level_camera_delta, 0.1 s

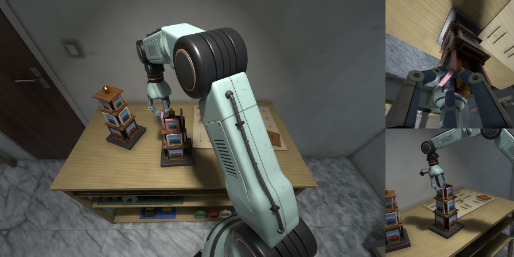R -123 467 511, 9 97 -21, 100 -8 5, 3, tips 0 -16 147, 6 3 146, -5 4 146. Base. Head -34 47. Camera 764, 0 74 68, 100 0 0

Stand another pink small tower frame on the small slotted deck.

R499500500500500500497t500501500i499499500m501499500 B500500500
